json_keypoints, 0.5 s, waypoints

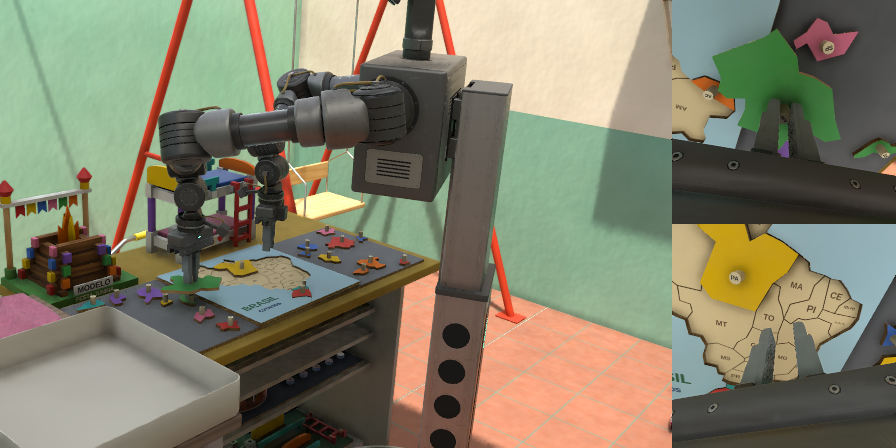R 426 -148 84, 1 0 -100, 6 -100 0, 21. L 514 141 82, -1 0 -100, 26 96 0, 11. Base. Camera -234 1708 798, 24 -92 -31, -96 -27 7
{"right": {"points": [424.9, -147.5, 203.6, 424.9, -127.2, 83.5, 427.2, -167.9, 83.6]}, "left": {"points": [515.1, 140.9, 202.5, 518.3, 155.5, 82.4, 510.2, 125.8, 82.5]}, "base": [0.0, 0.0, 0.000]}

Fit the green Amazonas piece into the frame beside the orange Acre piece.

{"right": {"points": [375.7, -265.0, 199.4, 371.8, -245.3, 79.4, 380.7, -285.1, 79.5]}, "left": {"points": [531.1, 24.9, 199.2, 529.6, 34.8, 79.2, 531.4, 14.7, 79.3]}}
